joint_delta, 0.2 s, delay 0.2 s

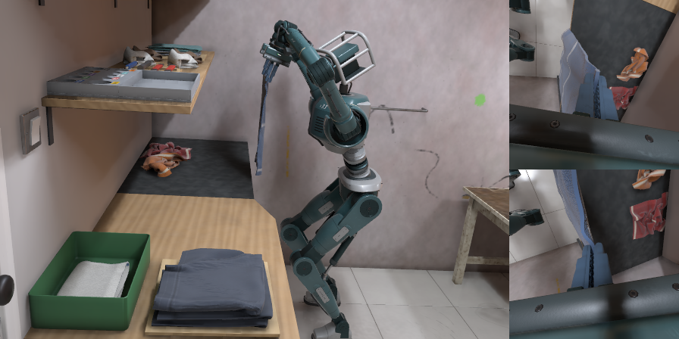R joints 149 30 -96 91 -54 103 -27, 373 -112 1258, 31 0 -95, 95 1 31, 3. L joints 145 31 -92 91 123 -106 -24, 373 121 1260, 31 0 -95, 95 1 31, 4. Torso joints 326. Base. Camera 534 2123 1516, -6 -95 -31, -100 4 6

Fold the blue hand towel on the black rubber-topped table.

R499502499500499500500497 L499497500498500500500503 B478539500
